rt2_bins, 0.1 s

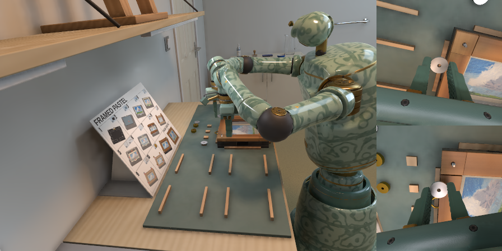R 537 21 84, 1 2 -100, -96 -28 -2, 25. L 483 217 90, -2 0 -100, 0 -100 0, 27. Base. Camera 414 1149 531, 22 -89 -40, -98 -19 -10

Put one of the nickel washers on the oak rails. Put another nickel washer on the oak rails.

0 128 128 128 128 128 128 207 129 126 127 128 128 128 207 128 128 128
